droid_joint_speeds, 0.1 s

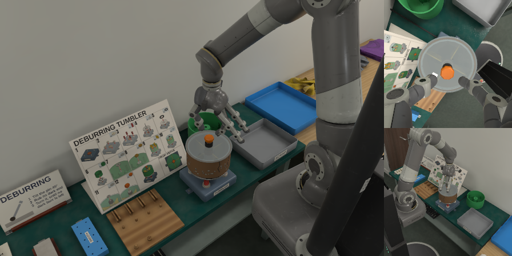R joints 9 16 23 121 -23 52 150, 489 87 1082, 0 0 -100, -81 -58 0, 42, tips 0 -34 176, 30 125 157, 0 31 178, -30 125 157. Torso joints 866. Base. Camera -245 574 1812, 67 -38 -64, -49 -87 -1

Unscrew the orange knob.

[0.01, 0.05, -0.01, -0.04, 0.03, 0.02, 0.07, 0.72, 0.000, 0.000, 0.000, 0.000, 0.000, 0.000, 0.000, 0.000, 0.000, 0.000, 0.000, 0.000, 0.000, 0.000, 0.000, 0.00]
